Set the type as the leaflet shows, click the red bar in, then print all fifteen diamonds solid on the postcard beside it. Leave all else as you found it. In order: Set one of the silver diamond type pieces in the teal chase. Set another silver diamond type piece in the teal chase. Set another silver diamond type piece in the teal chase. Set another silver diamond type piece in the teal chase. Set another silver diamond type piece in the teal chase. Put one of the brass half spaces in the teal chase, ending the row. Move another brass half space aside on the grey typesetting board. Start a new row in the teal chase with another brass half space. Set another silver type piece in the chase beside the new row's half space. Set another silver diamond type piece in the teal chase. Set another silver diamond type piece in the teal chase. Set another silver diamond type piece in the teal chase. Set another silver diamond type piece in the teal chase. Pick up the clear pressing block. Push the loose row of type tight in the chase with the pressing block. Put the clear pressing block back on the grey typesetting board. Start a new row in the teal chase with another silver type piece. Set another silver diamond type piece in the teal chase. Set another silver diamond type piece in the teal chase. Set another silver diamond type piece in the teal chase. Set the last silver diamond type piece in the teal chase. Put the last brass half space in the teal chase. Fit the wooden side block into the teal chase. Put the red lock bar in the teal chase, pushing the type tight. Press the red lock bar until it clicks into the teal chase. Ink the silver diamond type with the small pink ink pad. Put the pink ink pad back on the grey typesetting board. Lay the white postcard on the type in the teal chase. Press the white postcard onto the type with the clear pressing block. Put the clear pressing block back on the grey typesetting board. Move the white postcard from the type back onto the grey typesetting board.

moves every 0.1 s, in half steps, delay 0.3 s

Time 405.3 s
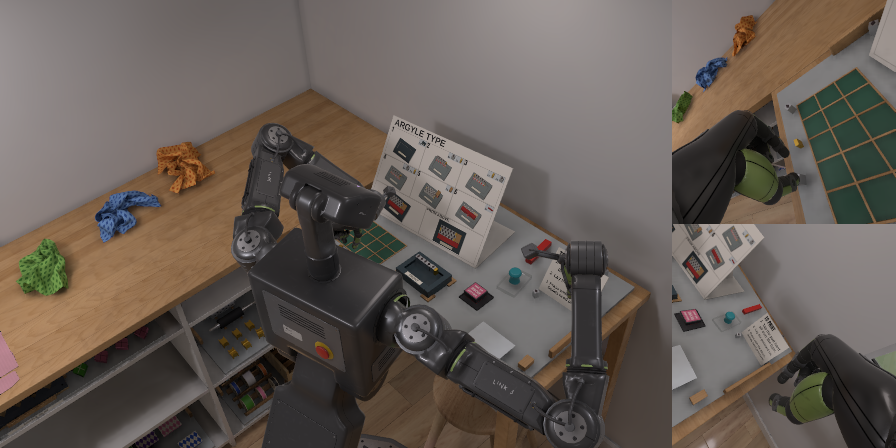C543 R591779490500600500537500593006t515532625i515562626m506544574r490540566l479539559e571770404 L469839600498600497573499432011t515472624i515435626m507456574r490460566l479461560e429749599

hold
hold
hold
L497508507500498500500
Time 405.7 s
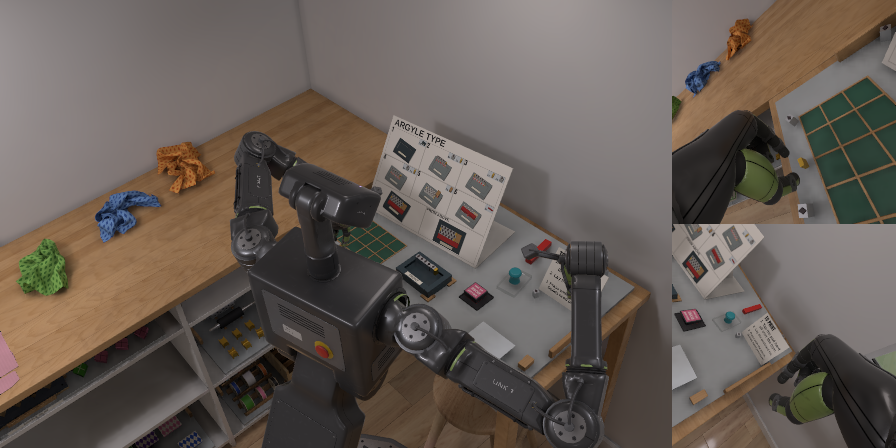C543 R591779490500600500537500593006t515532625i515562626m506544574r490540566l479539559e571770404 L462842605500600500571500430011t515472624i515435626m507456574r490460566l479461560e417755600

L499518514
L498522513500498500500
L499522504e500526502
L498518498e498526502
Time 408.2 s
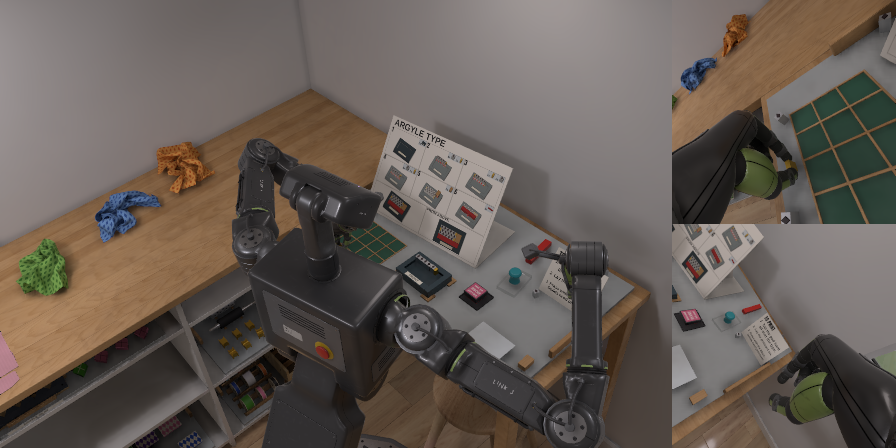C543 R592779490500600500537500593006t515532625i515562626m506544574r490540566l479539559e571770404 L463849608500600500572500431001t515466624i516443626m507456569r491460561l479460555e418761601

L514458489500516500500
L531468480500538500500
L548476473500554500500m500499499r500499499l500499499
L557480467500562500500
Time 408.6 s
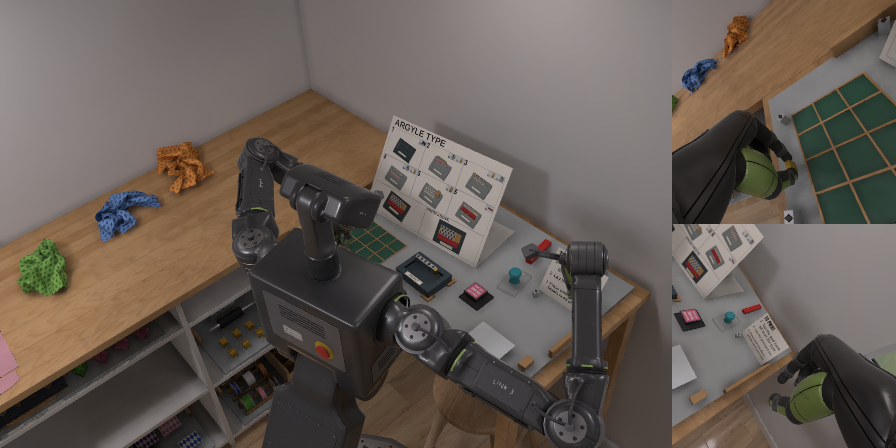C543 R592779490500600500537500593006t515532625i515562626m506544574r490540566l479539559e571770404 L463846607500600500572500431001t515466624i516443626m507456566r490460559l479460553e418759601

L561480465500564498500
L562482462500566498500
L562482462500566498500
L564484462500566498500
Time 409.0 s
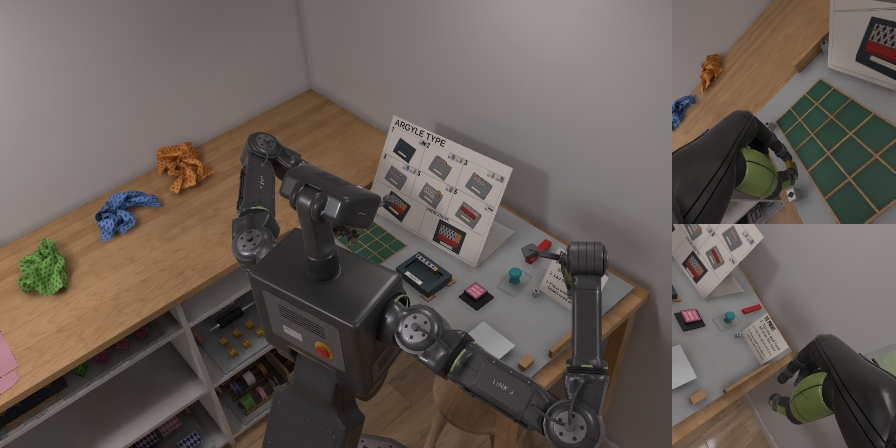C543 R592779490500600500537500593006t515532625i515562626m506544574r490540566l479539559e571770404 L473840602499600500543500410001t515466624i516443626m507455565r490458557l478459552e421755600

L564488462500566498500
L564490462500564500500e528484495
L564492462500564498500e524484496
L563494464500564498500e520488496
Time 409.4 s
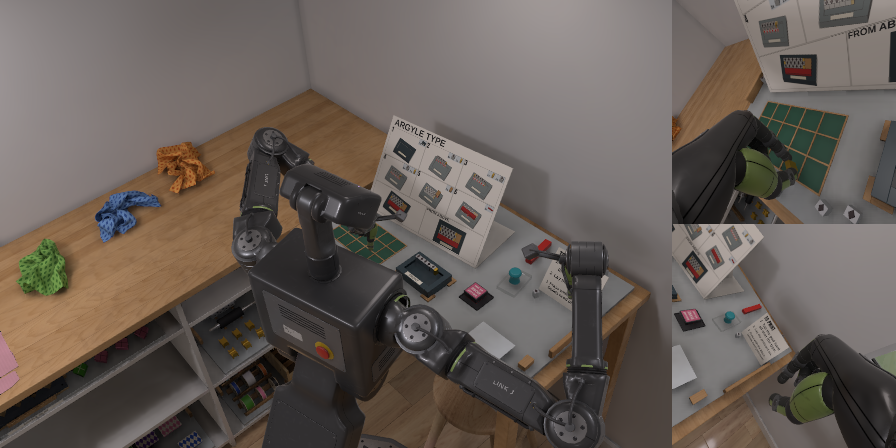C543 R592779490500600500537500593006t515532625i515562626m506544574r490540566l479539559e571770404 L489836593500600500489500401001t515466624i516443626m507455564r490458557l478459552e427751600

L555500468500558498500
L544502474500550498500
L535504477500542498500
L527506483498532498500
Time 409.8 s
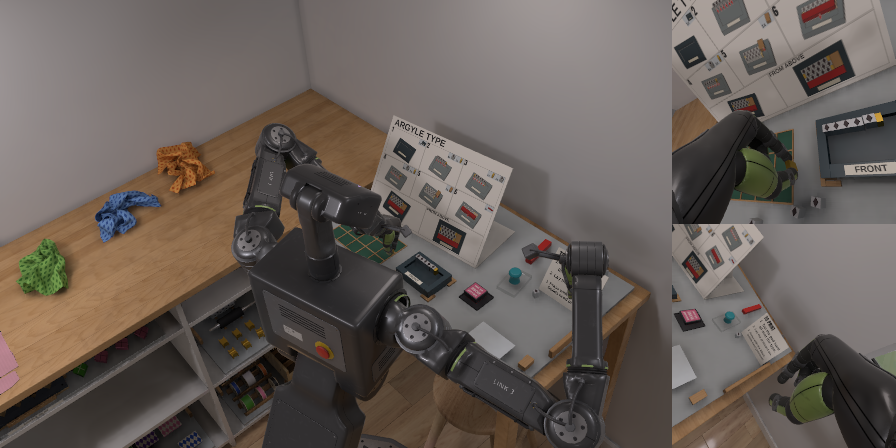C543 R592779490500600500537500593006t515532625i515562626m506544574r490540566l479539559e571770404 L502835586499600500449500414001t515466624i516443626m507455564r490458557l478459552e432749599

L518506489498520498500
L507502495500508498500
hold
hold
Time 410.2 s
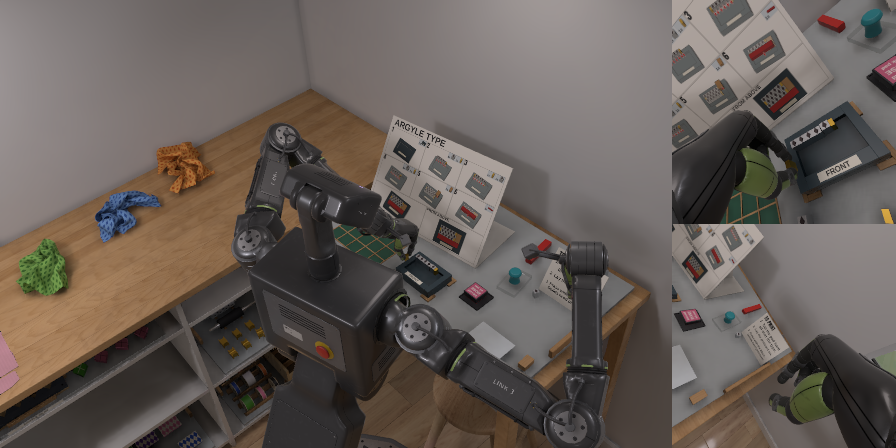C543 R592779490500600500537500593006t515532625i515562626m506544574r490540566l479539559e571770404 L511837580499600500423499436001t515466624i516443626m507455564r490458557l478459552e435749598

hold
L498508502500496500500
L498518502500492500500
L498524502
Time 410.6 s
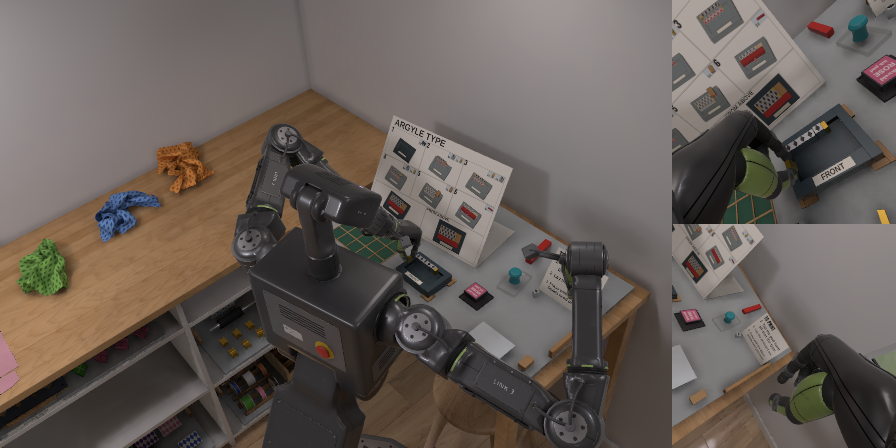C543 R592779490500600500537500593006t515532625i515562626m506544574r490540566l479539559e571770404 L512837580500600500422500437001t515466624i516443626m507455564r490458557l478459552e435749599

L498526500
L496518501
L496510501
L494504503
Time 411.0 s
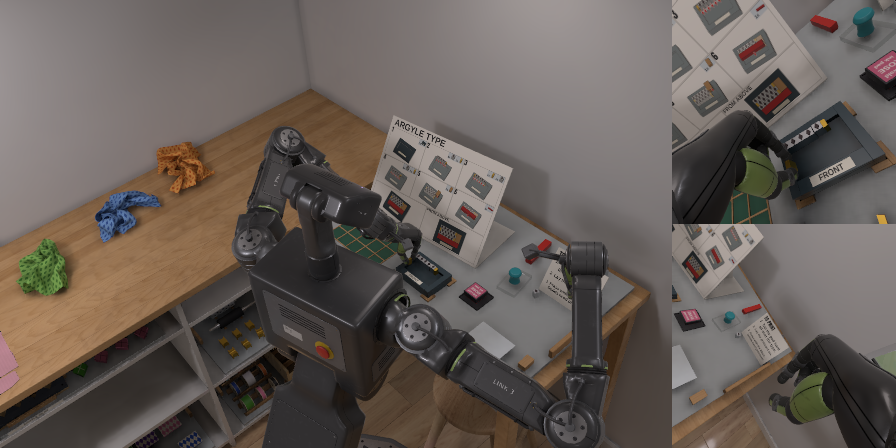C543 R592779490500600500537500593006t515532625i515562626m506544574r490540566l479539559e571770404 L512840580500600500424500435001t515466624i516443626m507455564r490458557l478459552e437752599

L492502503e494510501
L494500503e489512504
Lt501495499i501506498e491516504
Lt500498499i500502499
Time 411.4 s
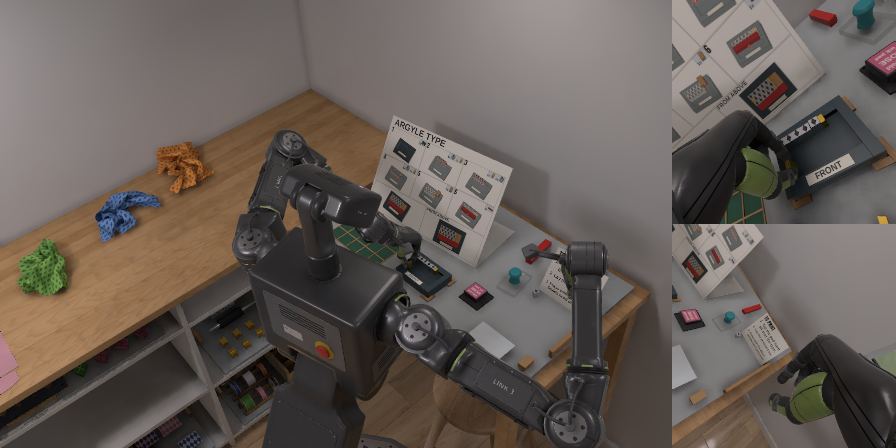C543 R592779490500600500537500593006t515532625i515562626m506544574r490540566l479539559e571770404 L512844581500600500424500435001t515466624i516443626m507455564r490458557l478459552e436755599

Lt500501500i500499500
Lt500503500i500497500
Lt500504500i500496500
hold
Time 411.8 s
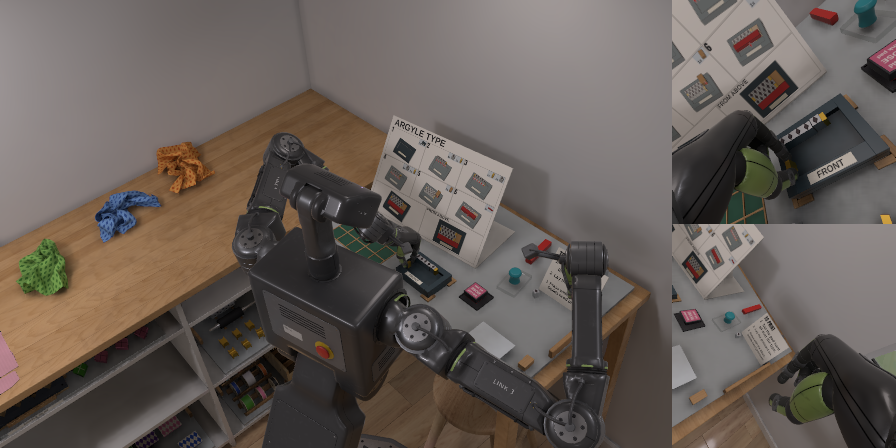C543 R592779490500600500537500593006t515532625i515562626m506544574r490540566l479539559e571770404 L511844581500600500424500435002t515466624i516443626m507455564r490458557l478459552e435757600

Li499497500
Lt500498500m500501505r500502503l501502503
hold
Lm500501503
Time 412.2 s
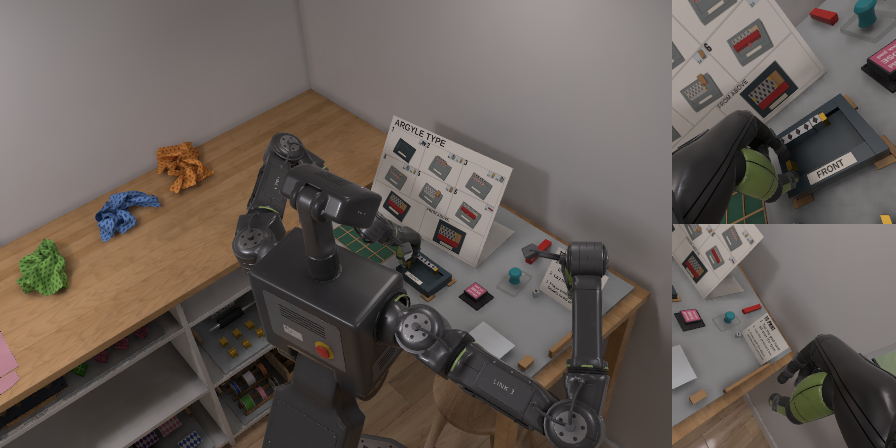C543 R592779490500600500537500593006t515532625i515562626m506544574r490540566l479539559e571770404 L511844581500600500424500435008t515470624i516439626m507455564r490458557l478459552e435757600

Lm500500501r500500502l500500501
Ll500500501
Lr500499501
L496496501
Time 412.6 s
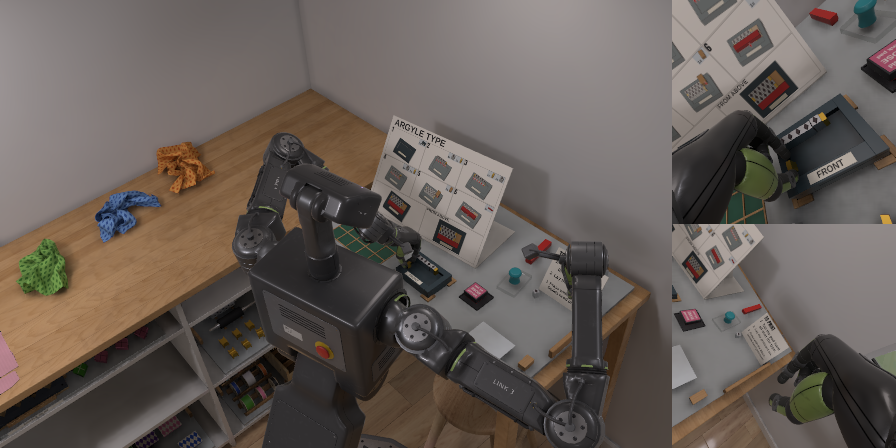C543 R592779490500600500537500593006t515532625i515562626m506544574r490540566l479539559e571770404 L511844581500600500424500435006t515468624i515438626m507456569r490460561l479461555e435757600

L494480501
L486464503t500504500i500496500m500500502r500500502l500500502
L457462512500506500500m500501503
L425472522500510500500i500497499m499501503r500500502e397494503
L401484528500514498500m499500502r500500502l500500502e357528496
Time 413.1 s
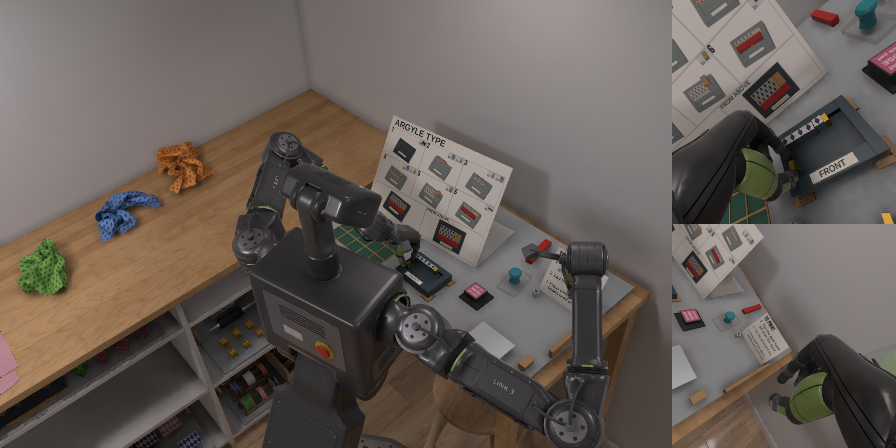C543 R592779490500600500537500593006t515532625i515562626m506544574r490540566l479539559e571770404 L510840582500600500424500435007t515469624i515437626m507456569r490459562l479461556e433755600

L392494532498516498500m500500502r500500502e336548481
L392502532498514498500r500500502e343544464
L398506531500514500500m500500501l501500501e363534450
L413512526500512500500e384530446
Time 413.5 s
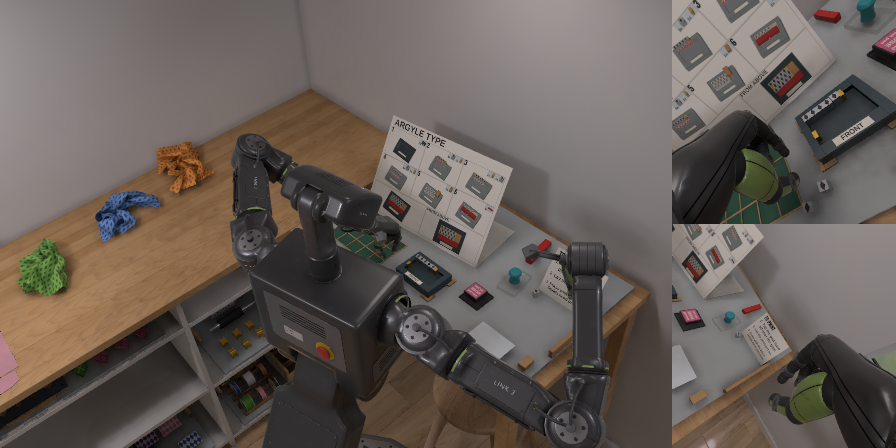C543 R591779490500600500537500593006t515532625i515562626m506544574r490540566l479539559e571770404 L492836587500600500418500442011t515472624i515434625m506457573r490460565l478461559e404759598

L429514521500510500500
L444516516500508500500
L458512514502506500500
L477508508500504500500
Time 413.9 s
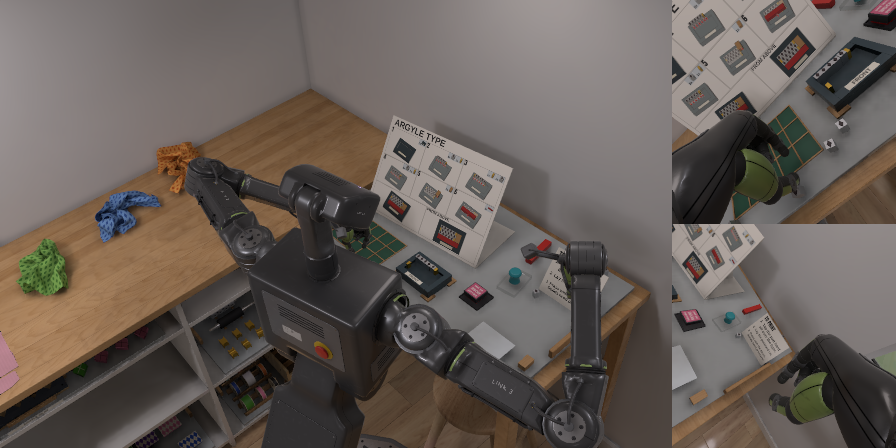C543 R591779490500600500537500593006t515532625i515562626m506544574r490540566l479539559e571770404 L472839593500600500414500449011t515472624i515434625m506457574r490460566l479461559e379765588

hold
hold
hold
hold
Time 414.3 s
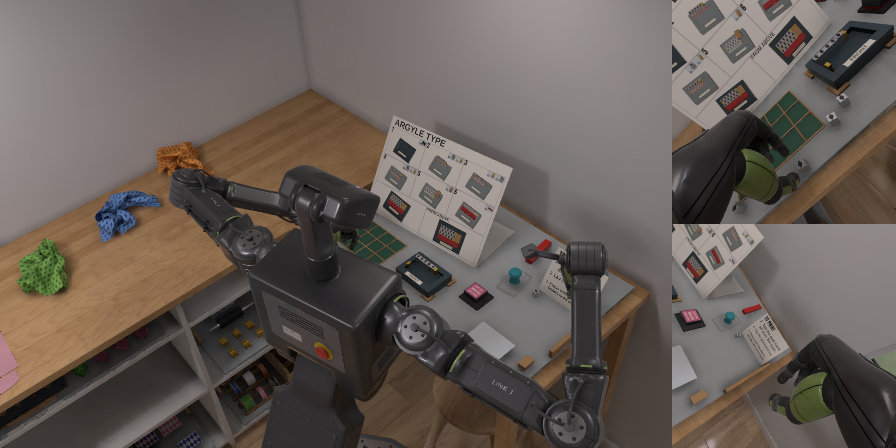C543 R591778490500600500537500593006t515532625i515562626m506544574r490540566l479539559e571770404 L467841595500600500412500452011t515472624i515434625m506457574r490460566l479461559e373766583

hold
hold
L500498500
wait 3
L503510495
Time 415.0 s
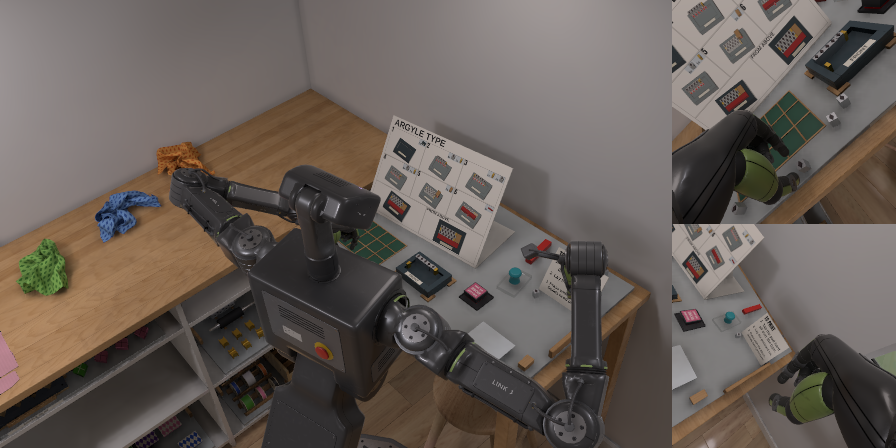C543 R591779490500600500537500593006t515532625i515562626m506544574r490540566l479539559e571770404 L467841595500600500412500452011t515472624i515434625m506457574r490460566l479461559e373766584

L507520493500498500500
L505524493
L502524498500498500500
L500520500
L498514500
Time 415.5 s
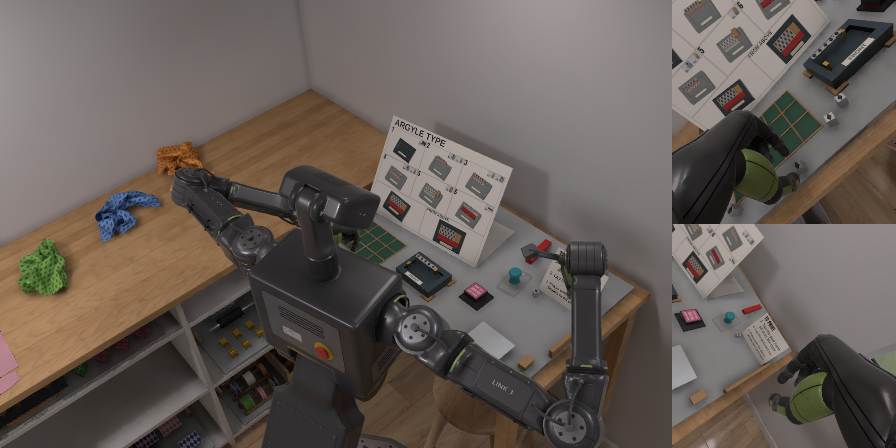C543 R591779490500600500537500593006t515532625i515562626m506544574r490540566l479539559e571770404 L468844594500600500412500452011t515472624i515434625m506457574r490460566l479461559e376767585

L498508500
L498504498
hold
L498500500
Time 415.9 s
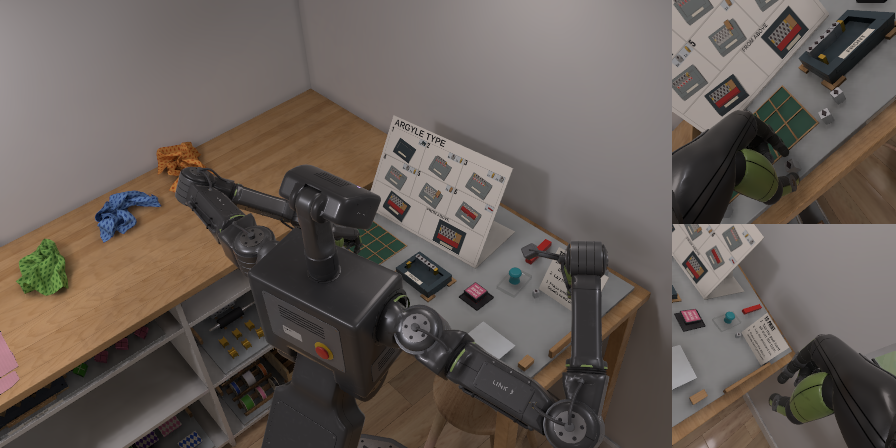C543 R591779490500600500537500593006t515532625i515562626m506544574r490540566l479539559e571770404 L468848594500600500413500451011t515472624i515434625m506457574r490460566l479461559e377768586

Lt500495500i500503500
hold
Lt500495500i500504500
Lt500495500i500504500
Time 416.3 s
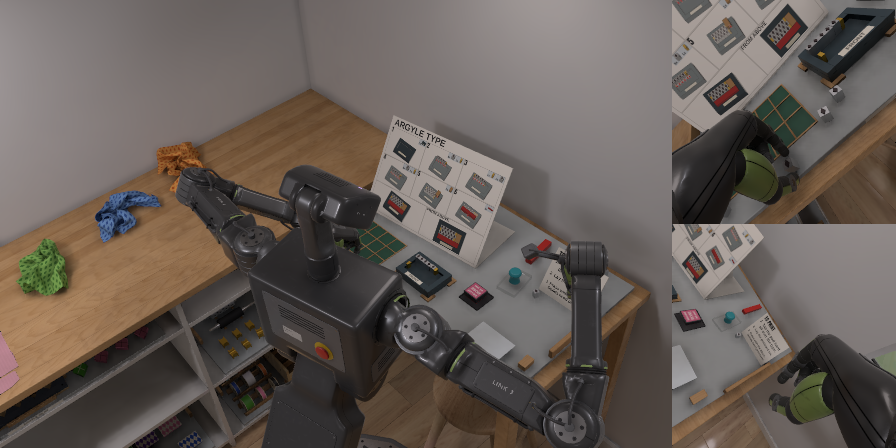C543 R591779490500600500537500593006t515532625i515562626m506544574r490540566l479539559e571770404 L468849594500600500413500451011t515472624i515434625m506457574r490460566l479461559e377768586

Lt500496500i500504500
Lt500496500i500504500
Li500504500
Lt500497499i500502499
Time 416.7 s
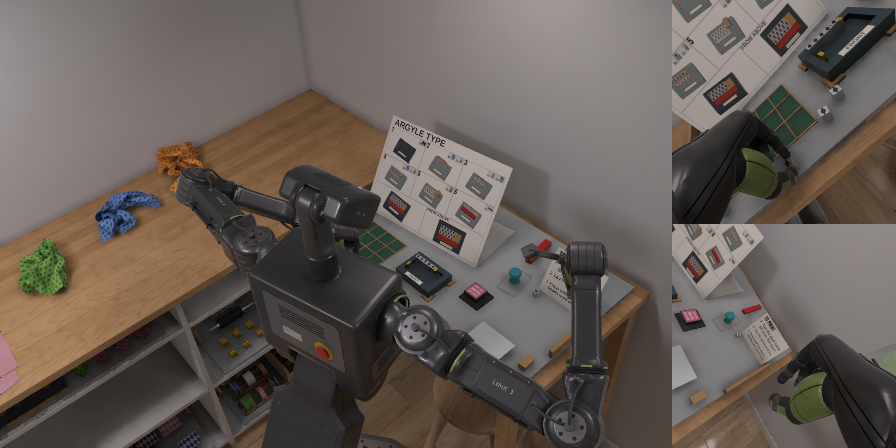C543 R591779490500600500537500593006t515532625i515562626m506544574r490540566l479539559e571770404 L468849594500600500413500451002t515465625i516439625m506457574r490460566l479461559e377768586

Lt501493498i501506498m500500498r500500498l500500498
Lt501492497m500500497r500500497
Li501507498m500500497l500500497
Lm500500497r500500497
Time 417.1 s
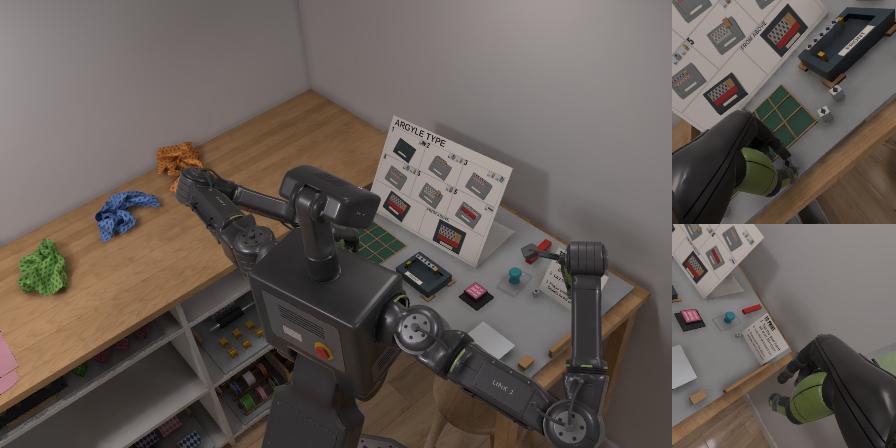C543 R591779490500600500537500593006t515532625i515562626m506544574r490540566l479539559e571770404 L468849594500600500413500451001t515464625i516440625m506457574r490460566l479461559e377768586

L500498498m500500497r500500497l501499498
Lm500500497r500500497l501499498
hold
L500494500m500500497r500499497l500500498
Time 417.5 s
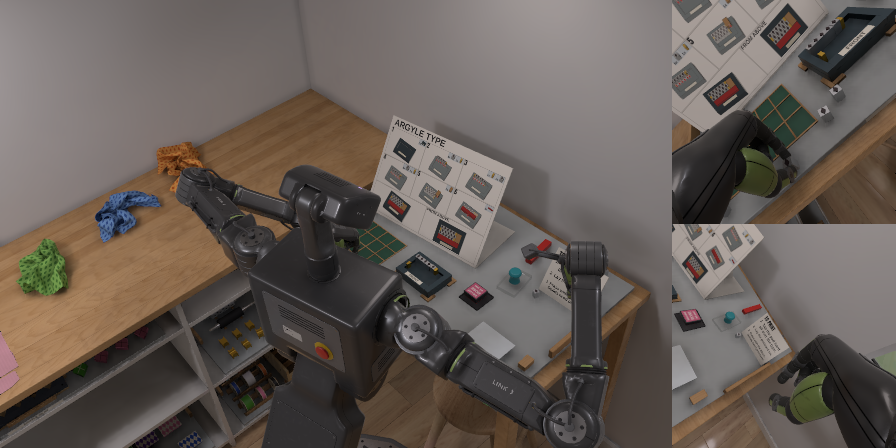C543 R591779490500600500537500593006t515532625i515562626m506544574r490540566l479539559e571770404 L468849594500600500413500451000t515463624i516441625m506456570r490460562l479460556e377768586

L500478498
L508460497
L536456485500496500500m500499498r499499499l500499499
L570462473500492500500
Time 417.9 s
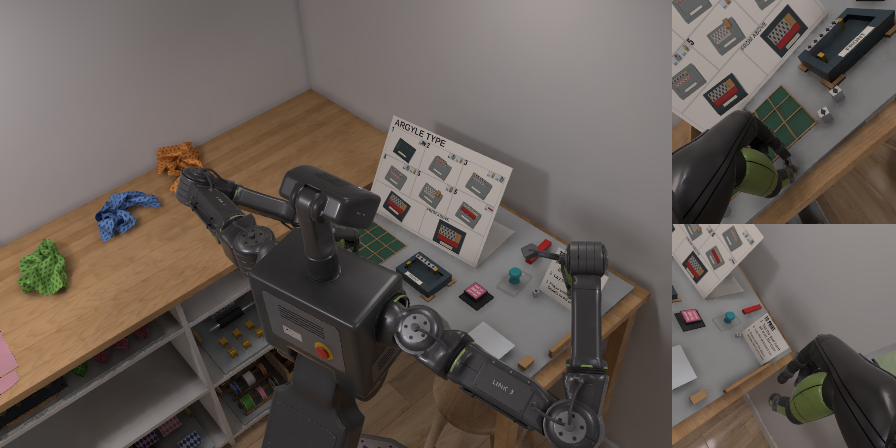C543 R591779490500600500537500593006t515532625i515562626m506544574r490540566l479539559e571770404 L468847594500600500413500451000t515463624i516440625m506456566r490459559l479460554e377768586

L594468467500488502500
L605472465500488502500
L607476462500490500500
L601482463500490500500
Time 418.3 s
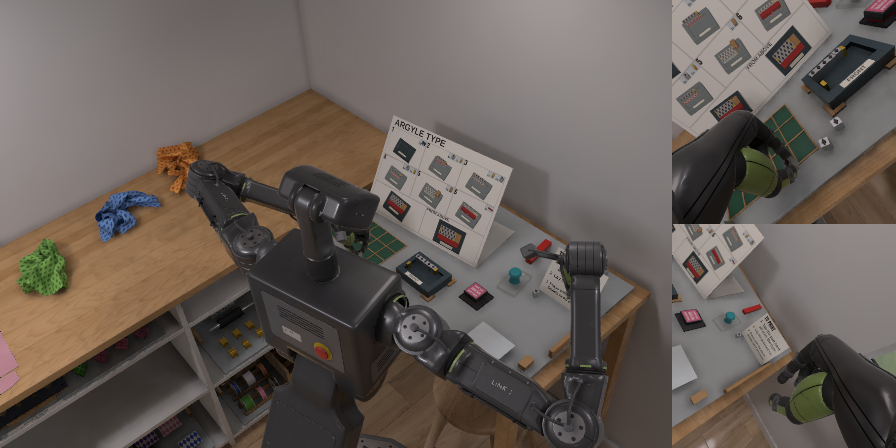C543 R591778490500600500537500593006t515532625i515562626m506544574r490540566l479539559e571770404 L481839589500600500416500446001t515463624i516440625m507455565r490458558l478459553e390766594

L585492466500490500500
L572498471500492500500
L555504478500494498500
L540508485500496498500
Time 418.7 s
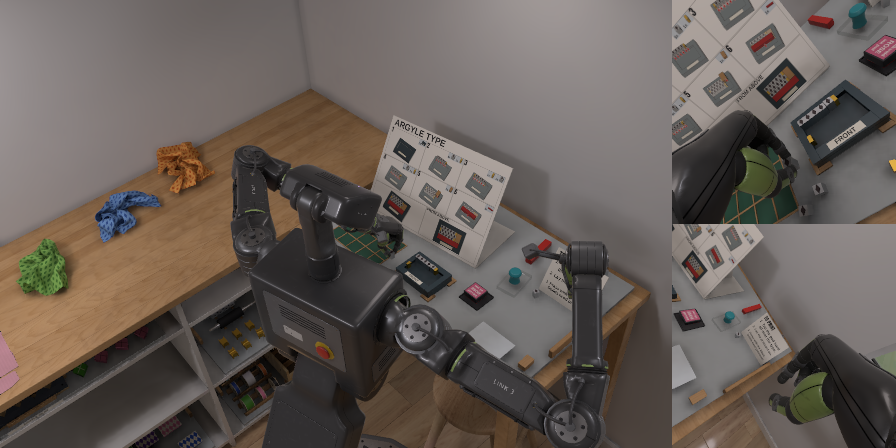C543 R592779490500600500537500593006t515532625i515562626m506544574r490540566l479539559e571770404 L504835582499600499420499440001t515463624i516440625m507455565r490458558l478459553e417766601

L519506492
hold
hold
hold
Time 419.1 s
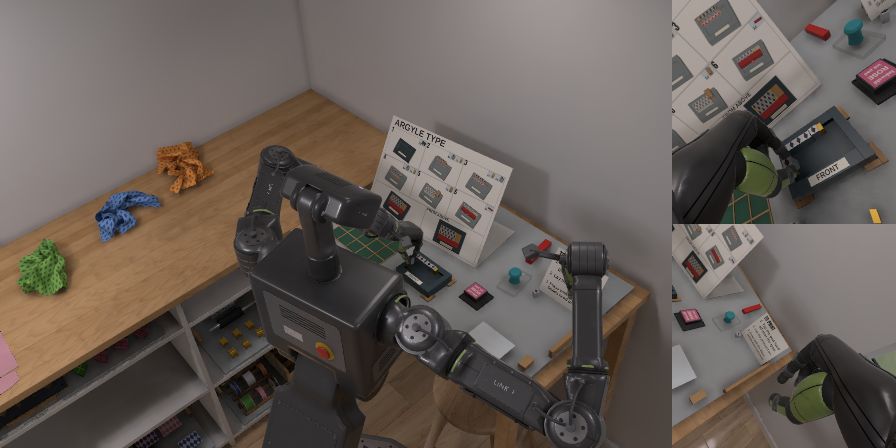C543 R592779490500600500537500593006t515532625i515562626m506544574r490540566l479539559e571770404 L513837578500600499422499437001t515463624i516440625m507455565r490458558l478459553e428767601

L498498500
L498500500500498500500
L498508500500494500500
L498516500500492500500
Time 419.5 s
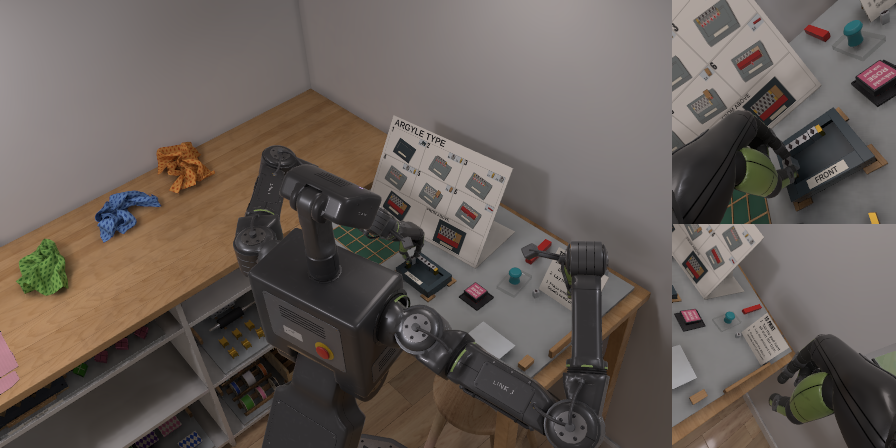C543 R592779490500600500537500593006t515532625i515562626m506544574r490540566l479539559e571770404 L513837578500600499422499437001t515463624i516440625m507455565r490458558l478459553e429768601

L498524500
L498526500
L498520500
L496510501
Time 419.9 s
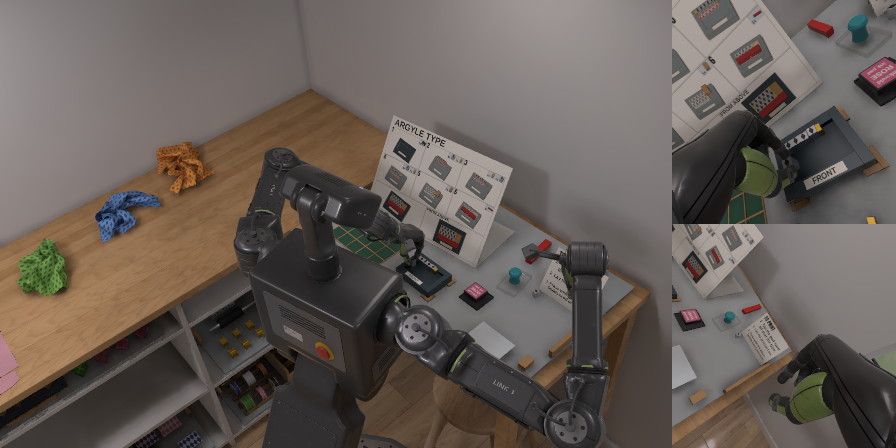C543 R592779490500600500537500593006t515532625i515562626m506544574r490540566l479539559e571770404 L513840578500600499425499434001t515463624i516440625m507455565r490458558l478459553e431770601

L494502503
L492500503
L494500501
L496500501t501495499i501505499
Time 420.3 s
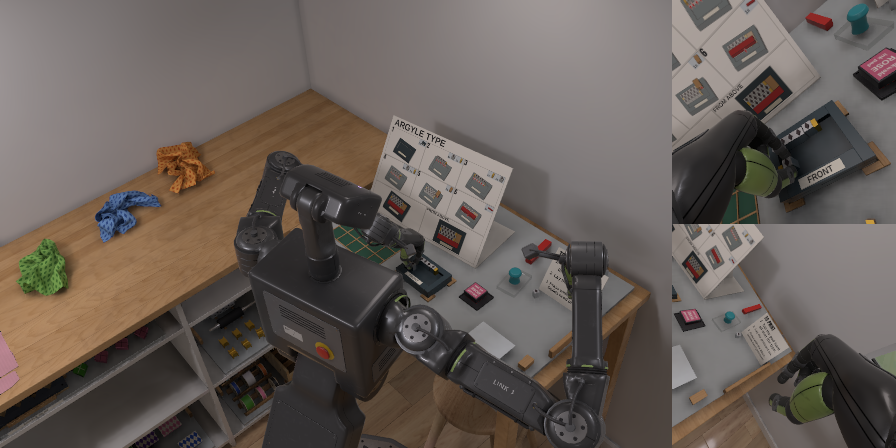C543 R592779490500600500537500593006t515532625i515562626m506544574r490540566l479539559e571770404 L513844579500600499425499434001t515463624i516440625m507455565r490458558l478459553e431772601

Lt500498500i500502500
Lt500501500i500499500
Lt500502500i500498500
hold
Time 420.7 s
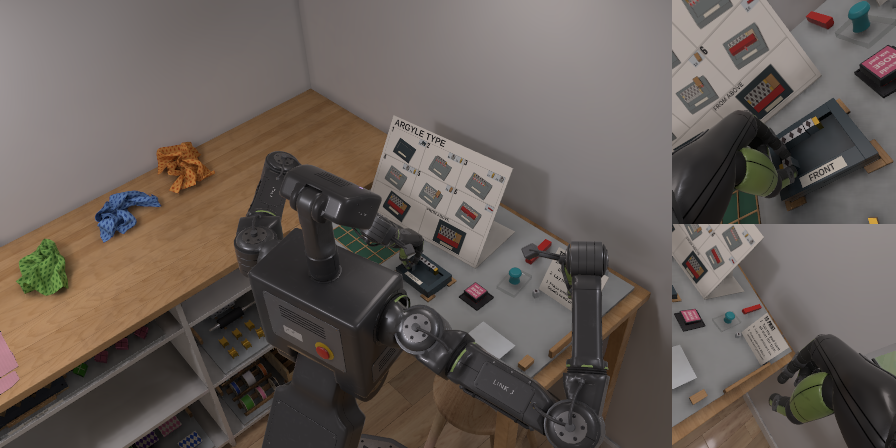C543 R592779490500600500537500593006t515532625i515562626m506544574r490540566l479539559e571770404 L513844579500600499425499434001t515464624i516440626m507455565r490458558l478459553e430772601

hold
Li500501500
hold
hold
hold
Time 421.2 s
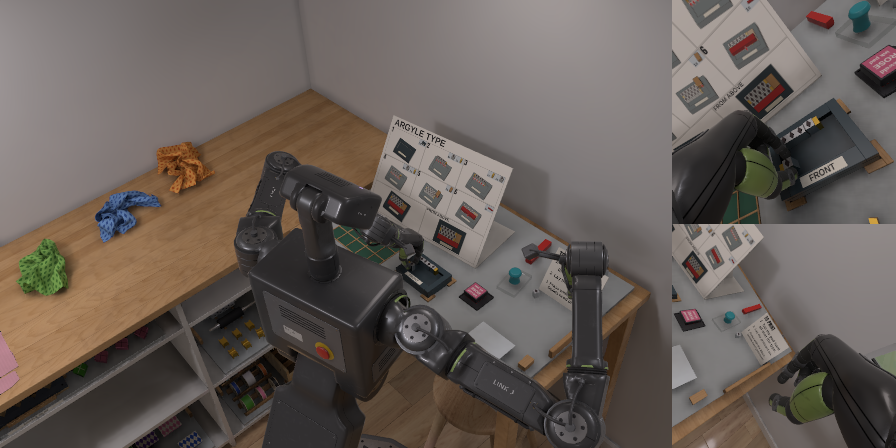C543 R592779490500600500537500593006t515532625i515562626m506544574r490540566l479539559e571770404 L513844579500600499425499434004t515466624i516438626m507455565r490458558l478459553e430772601

hold
L496498499
hold
hold
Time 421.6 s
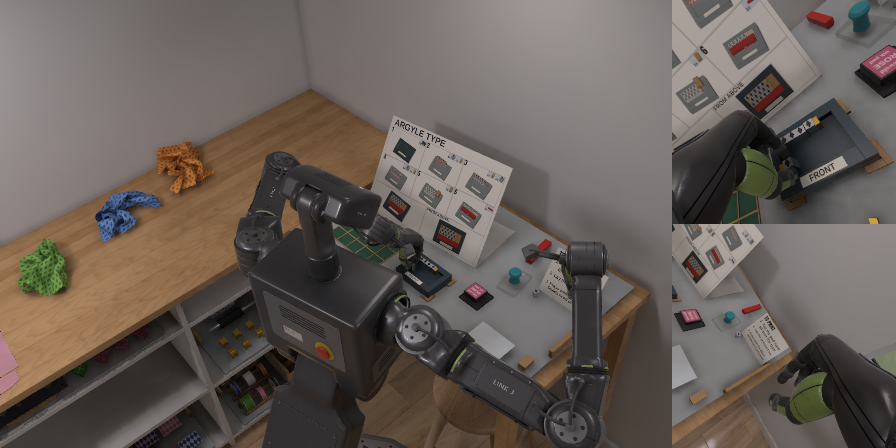C543 R592779490500600500537500593006t515532625i515562626m506544574r490540566l479539559e571770404 L513844579500600499425499434003t515466624i516439626m507455564r490458558l478459553e430772601

hold
L496480501e502484500
L490464500500502500500t500505500i499496500m500500501e494468501
L466460504502510500500t500506500m500502503r500501504l500501502e458468504
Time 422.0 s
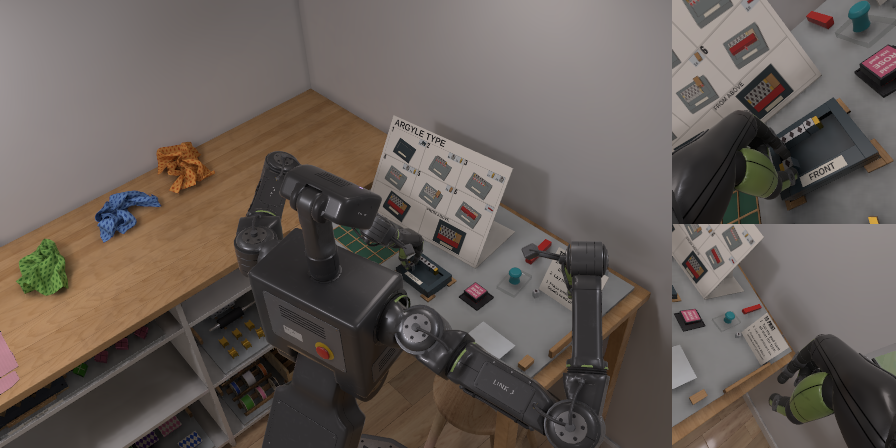C543 R592779490500600500537500593006t515532625i515562626m506544574r490540566l479539559e571770404 L513844579500600499425499434003t515466624i516439626m507455564r490458558l478459553e430772601

L436472508500522500500i499496500m500502504
L416486509500528500500m500500503l501502503
L412498510500528498500m500500502r500500502l501502503
L420508508500526498500m500500502r500500502l501501503
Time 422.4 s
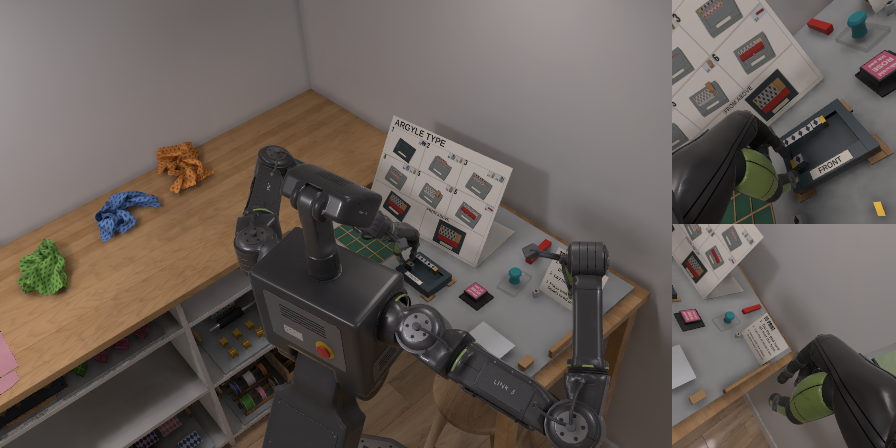C543 R592779490500600500537500593006t515532625i515562626m506544574r490540566l479539559e571769404 L506837580499600499420499441009t515471624i515436626m507457567r490459561l478460554e421766601

L436514508500522500500m500500502r500500502
L452516507500518500500m500500502r500500502l500500502
L466516504500514500500m500500502r500500502
L480510502m500500502r500500502
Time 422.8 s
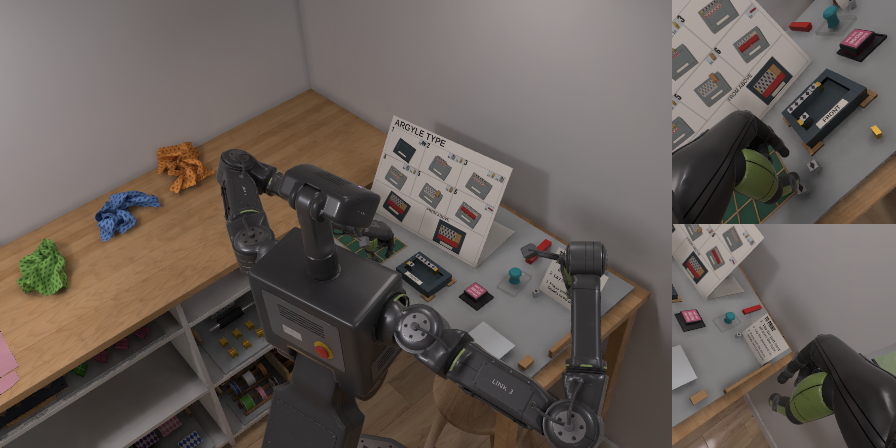C543 R591778490500600500537500593006t515532625i515562626m506544574r490540566l479539559e571770404 L489839582500600500410500457011t515472624i515434626m507457570r490459563l479461558e399766597

Lm500500502l500499501
Lm499500502
hold
L500500500m500499502l501500500
